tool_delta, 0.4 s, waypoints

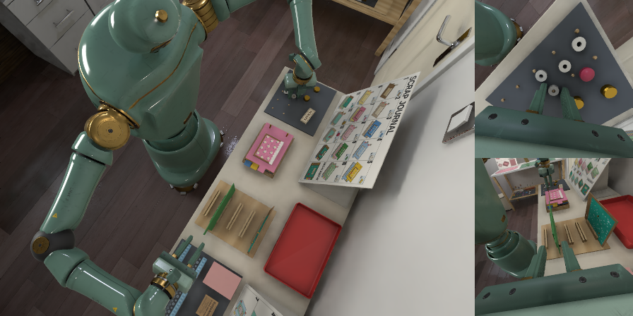R -127 788 -9, 45 50 74, 86 -3 -50, 30. L 229 908 566, 0 100 1, 100 0 9, 28. Base. Camera 920, 0 95 31, 100 0 0

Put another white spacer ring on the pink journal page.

R500500500 L500500500500500500484 B500500500
